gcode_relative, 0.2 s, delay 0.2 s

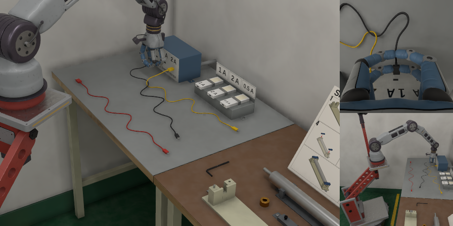R 883 -64 51, -6 3 -100, 43 90 0, 0, tips 18 -7 131, 18 5 131, -18 13 129, -18 -14 130. Base. Camera -879 -1163 1096, 74 42 -52, 51 -86 2

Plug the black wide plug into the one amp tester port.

G91 G1 X3.6 Y-1.9 Z-0.9
